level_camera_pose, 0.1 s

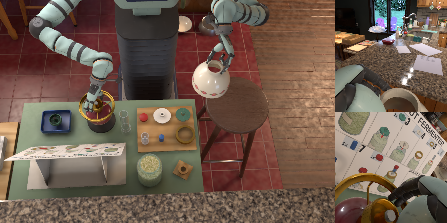R -251 1261 673, 0 100 0, -55 0 -84, 61, tips 12 3 104, 17 76 105, 3 76 105. L 215 966 676, -48 70 -53, -75 0 67, 33, tips 12 -7 104, 12 -69 105, 5 -38 52. Base. Camera 1432, 4 89 45, 100 -4 0
R437815418500600500445500416061t500500500i500500500m500500500 L554742419452570447425500567033t500500500i500500500m500500500 B500500500

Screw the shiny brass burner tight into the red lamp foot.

R437815418500600500487500401068t501496500i500502500m501502500 L553741419452570447425500567018t503471494i504529493
